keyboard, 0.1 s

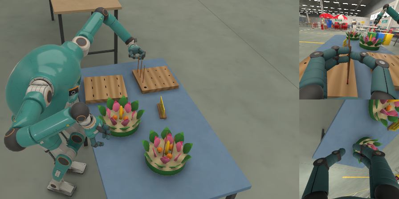R -126 1012 902, 33 91 24, 42 -37 83, 17, tips 0 -18 146, 12 16 146, -12 17 146. L 14 1117 1741, 32 -1 -95, -95 -2 -32, 0, tips 0 10 129, 12 -7 131, -12 -7 130. Base. Camera 2024, 5 65 76, 100 -8 0

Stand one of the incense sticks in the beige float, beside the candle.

L> r1 w1
